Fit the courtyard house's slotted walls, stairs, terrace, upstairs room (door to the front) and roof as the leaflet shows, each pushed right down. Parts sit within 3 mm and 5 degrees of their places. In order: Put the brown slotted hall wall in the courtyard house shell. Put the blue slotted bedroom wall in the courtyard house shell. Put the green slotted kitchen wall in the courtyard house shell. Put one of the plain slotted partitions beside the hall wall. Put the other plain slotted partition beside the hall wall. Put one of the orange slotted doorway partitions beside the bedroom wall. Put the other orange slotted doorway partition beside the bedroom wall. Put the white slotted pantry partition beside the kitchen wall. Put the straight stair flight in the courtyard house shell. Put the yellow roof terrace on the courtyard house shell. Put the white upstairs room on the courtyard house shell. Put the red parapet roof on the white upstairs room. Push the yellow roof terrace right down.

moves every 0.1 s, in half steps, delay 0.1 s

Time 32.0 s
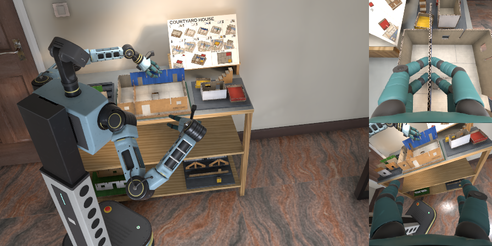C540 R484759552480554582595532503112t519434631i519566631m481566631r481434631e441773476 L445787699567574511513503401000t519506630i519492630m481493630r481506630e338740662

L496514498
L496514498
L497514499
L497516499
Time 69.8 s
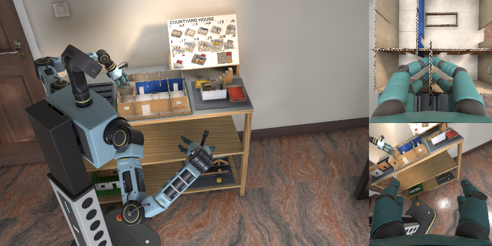C540 R497759515494554584594532486112t519434631i519566631m481566631r481434631e441772447 L398797686543590509512504401000t519507630i519494630m481495631r481508630e309739643

L500514500t500477486m500536472
L500516500
L499516499
L497516500
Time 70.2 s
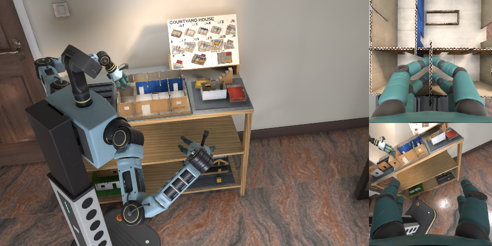C540 R497759515494554584594532486112t519434631i519566631m481566631r481434631e441772447 L398799686543590509512504401000t519507630i519494630m481495631r481508630e309739643

L497516500
L499514499500502500500
L500514500
L500514500
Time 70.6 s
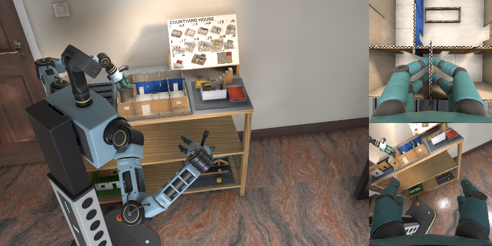C540 R497759515494554584594532486112t519434631i519566631m481566631r481434631e441772447 L398802686542590508512504401000t519507630i519494630m481495631r481508630e310740643

L499514501
L497512500
L499500499
hold
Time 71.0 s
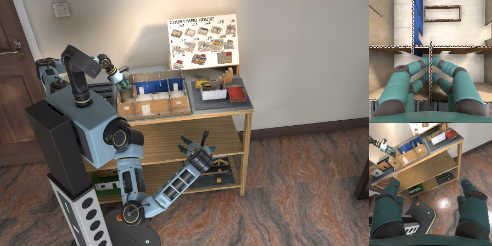C540 R497759514494554584594532486112t519434631i519566631m481566631r481434631e441772447 L398803686543590508511504401000t519507630i519494630m481495631r481508630e310740643

L499500501
hold
hold
hold
L497498500500500500500t500484492i500525484m500526484r500474484
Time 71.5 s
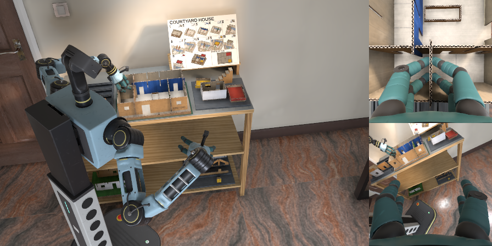C540 R497759515494554584594532486112t519434631i519566631m481566631r481434631e441772447 L398803686542590508511504401000t519507630i519494630m481495631r481508630e310740643

L497496500t500496498i500506497m500507497r500493497
L497494500t500502500i500498500m500498500r500502500
L500488500t500503500i500497500m500497500r500503500
L500474500t500506500i500493500m500491500r500506500
L499458499t500521500i500478500m500477499r500520500
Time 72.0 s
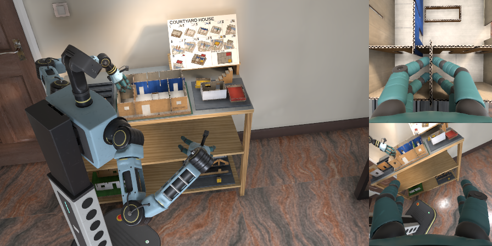C540 R497759515494554584594532486112t519434631i519566631m481566631r481434631e441772447 L398802686542590508511504401003t519511630i519491630m481492631r481512631e310740643

L499436499t500518501i500481501m500480500r500518500
L500416497t500511501m500487500r500512500
L506406489500506500500i500495500
L513408479497514500500
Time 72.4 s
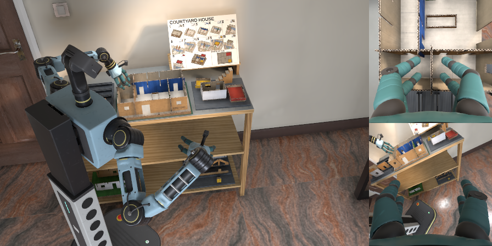C540 R497759515494554584594532486112t519434631i519566631m481566631r481434631e441772447 L398792686542590508511504401039t519528631i519473631m481472631r481528631e309738643

L524440465497528500500
L534474452494538500500
L539502445494542500500
L539516445494542500500
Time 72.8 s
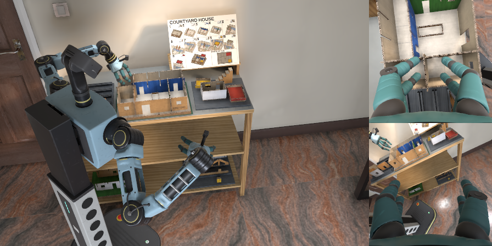C540 R497759515494554584594532486112t519434631i519566631m481566631r481434631e441772447 L402783680543590500496502400040t519528631i519472631m481472631r481529631e311737644

L530520454496534499500
L523516466496526499500
L513510479
hold
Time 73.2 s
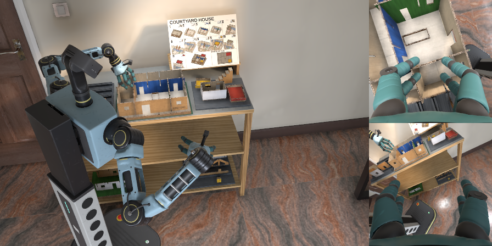C540 R497759515494554584594532486112t519434631i519566631m481566631r481434631e441772447 L407786673542590490478500402040t519528631i519472631m481472631r481529631e315739646

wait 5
L497498497
hold
hold
hold
L499498499 B500501501
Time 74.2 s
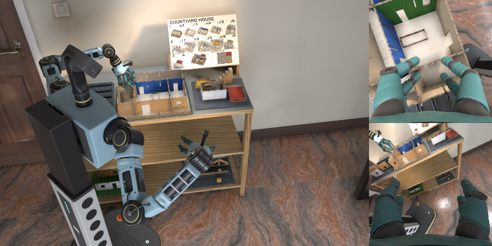C540 R497759515494554584594532486112t519434631i519566631m481566631r481434631e441772447 L408786672542590489476499403040t519528631i519472631m481472631r481529631e315739646

B496505509
B488514524
B480524541
B474532555
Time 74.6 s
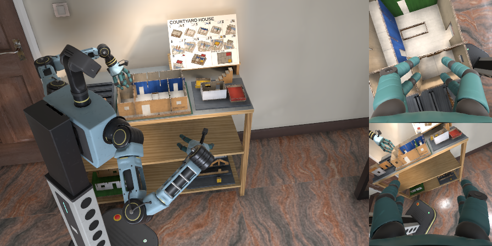C540 R494759521490554584594532491112t519434631i519566631m481566631r481434631e440772449 L397786674542590491481499402040t519528631i519472631m481472631r481529631e308739644

B469536563
B467537566
B468536564
B472532557
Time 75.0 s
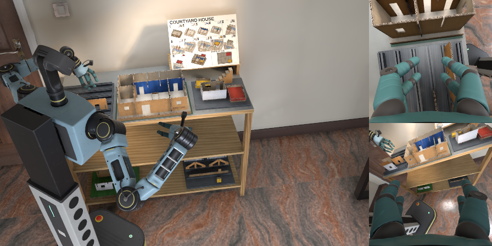C540 R471758544475554580595532509112t519434631i519566631m481566631r481434631e435772462 L347786676544590499500499400040t519528631i519472631m481472631r481529631e269739630

B479526545
B486517529
B494507513
hold
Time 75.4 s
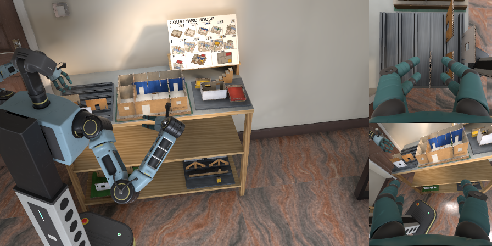C540 R456758555466554577593531520112t519434631i519566631m481566631r481434631e429772471 L317786671544590505512499401040t519528631i519472631m481472631r481529631e242739615

hold
hold
hold
hold
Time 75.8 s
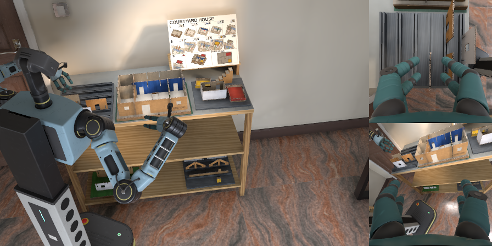C540 R458759555465554577593532520112t519434631i519566631m481566631r481434631e429772472 L319786672543590504512499401040t519528631i519472631m481472631r481529631e241739615

hold
hold
hold
L499512498t500494500i500505500m500505500r500495500
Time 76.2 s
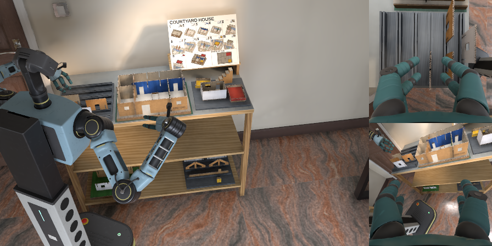C540 R458759555465554577593532520112t519434631i519566631m481566631r481434631e429772472 L319786672544590504512499401040t519528631i519472631m481472631r481529631e241739615

L498530496
L498556496t500494500i500505500m500505500
L498578496t500494500i500505500m500505500r500495500
L499580498t500494500i500505500m500505500r500496500
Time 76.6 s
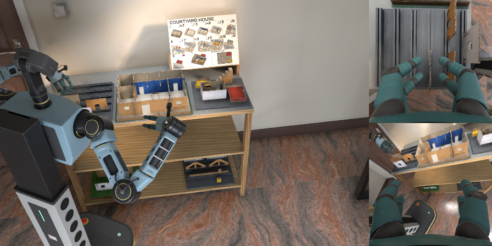C540 R457759555465554577593532520112t519434631i519566631m481566631r481434631e429772472 L319791671543590504512499401029t519522631i519476631m481477631r481524631e241740615

L499574498502500499500t500494500i500505500m500505500r500496500
L497558499t500494500i500505500m500505500r500496500
L497544499t500494500i500505500m500505500r500496500
Lt500494500i500505500m500505500r500496500
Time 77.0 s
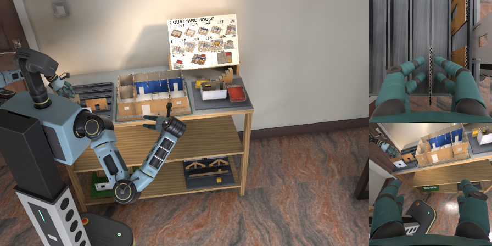C540 R458759555465554577593532520112t519434631i519566631m481566631r481434631e429772472 L319803672544590505512499401016t519514631i519482631m481483631r481519631e242742615

L498514496t500494500i500505500m500505500r500496500
L499504498t500494500i500505500m500505500r500496500
Lt500494500i500505500m500505500r500496500
Li500505500m500505500r500496500
